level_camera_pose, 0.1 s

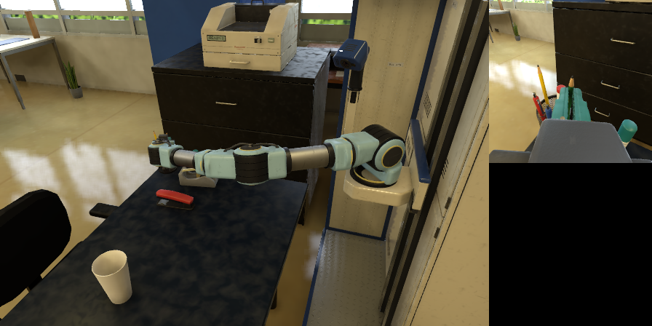R -338 619 1189, -13 27 95, 99 6 12, 6. Camera 783, -2 53 85, 100 4 0
R416655547487527595599506512006

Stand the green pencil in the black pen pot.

R416658547487527595599507512000
